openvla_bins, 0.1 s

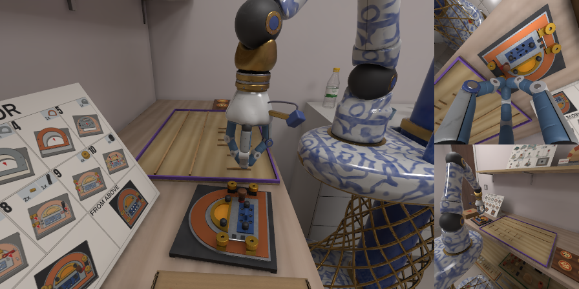R 57 35 464, -3 90 43, -95 10 -29, 1, tips 0 -10 144, 7 3 143, -8 3 143. Base. Camera 348, 1 -91 -42

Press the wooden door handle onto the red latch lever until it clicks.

128 121 124 128 128 128 72 128 128 128 128 128 128 128 128 128 128 128 128
